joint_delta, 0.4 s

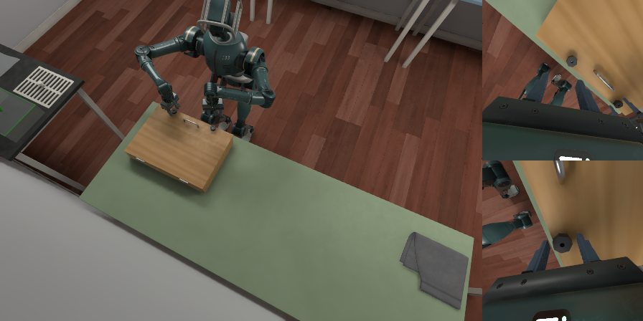R joints 100 37 -95 99 -82 90 -24, 468 -148 917, 0 0 -100, 100 -8 0, 52. L joints 104 36 -78 95 104 -109 -89, 450 153 1044, -2 -1 -100, 47 -88 0, 53. Torso joints 308. Base. Camera 1111 656 2235, -36 -19 -91, -44 90 -1

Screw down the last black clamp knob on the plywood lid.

R492501511501493507315500 B500500500
